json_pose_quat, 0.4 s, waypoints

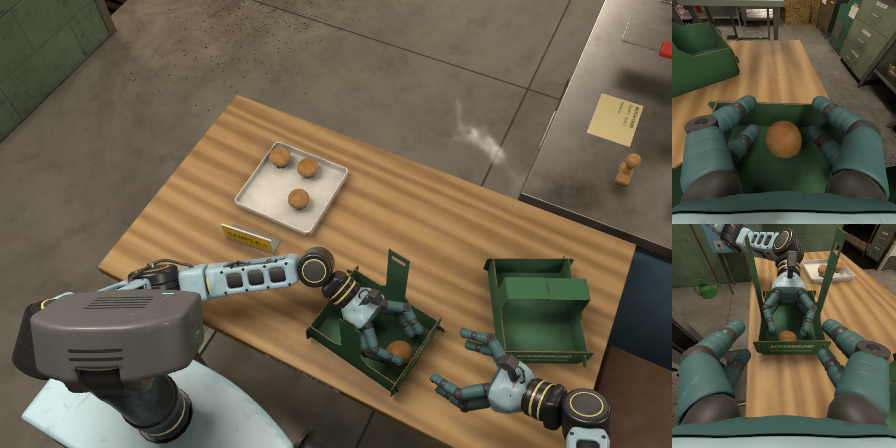R 371 -291 170, 13 91 -40, 99 -14 0, 79, tips 18 -48 131, 19 48 131, -19 48 131, -19 -48 132. L 397 -188 69, -14 -89 -42, -99 14 3, 57, tips 19 37 131, 19 -36 131, -19 -36 131, -19 36 131. Base. Camera -11 -300 1159, 46 27 -85, 47 -88 -3
{"right": {"position": [0.371, -0.291, 0.170], "rotation": [0.357, -0.633, -0.548, -0.413], "gripper": 0.079, "thumb": [0.018, -0.048, 0.131], "index": [0.019, 0.048, 0.131], "middle": [-0.019, 0.048, 0.131], "ring": [-0.019, -0.048, 0.132]}, "left": {"position": [0.397, -0.188, 0.069], "rotation": [0.415, 0.559, -0.632, 0.341], "gripper": 0.057, "thumb": [0.019, 0.037, 0.131], "index": [0.019, -0.036, 0.131], "middle": [-0.019, -0.036, 0.131], "ring": [-0.019, 0.036, 0.131]}, "base": [0.000, 0.000, 0.000]}

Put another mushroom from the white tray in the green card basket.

{"right": {"position": [0.371, -0.290, 0.170], "rotation": [0.353, -0.630, -0.555, -0.413], "gripper": 0.080, "thumb": [0.018, -0.047, 0.131], "index": [0.019, 0.048, 0.130], "middle": [-0.019, 0.048, 0.130]}, "left": {"position": [0.405, -0.125, 0.119], "rotation": [0.415, 0.558, -0.633, 0.340], "index": [0.019, -0.037, 0.131], "ring": [-0.019, 0.036, 0.132]}}
